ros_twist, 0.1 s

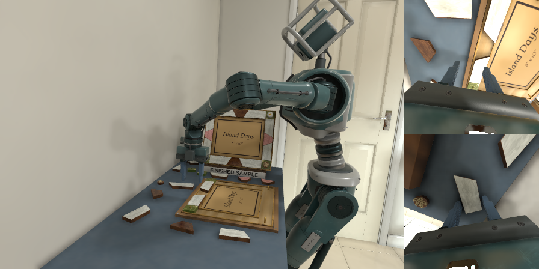R 616 -228 20, -2 12 -99, 73 68 7, 48. L 461 253 85, 0 0 -100, -100 0 0, 54. Base. Camera 179 1204 430, 25 -95 -18, -97 -26 4

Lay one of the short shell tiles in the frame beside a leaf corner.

right_twist: {linear: {x: 0.000, y: 0.000, z: 0.000}, angular: {x: 0.00, y: 0.00, z: 0.00}}
right_gripper: {position: 0.031}
left_twist: {linear: {x: 0.000, y: 0.000, z: 0.000}, angular: {x: 0.00, y: 0.00, z: 0.00}}
left_gripper: {position: 0.054}
cmd_vel: {linear: {x: 0.000, y: 0.000}, angular: {z: 0.00}}
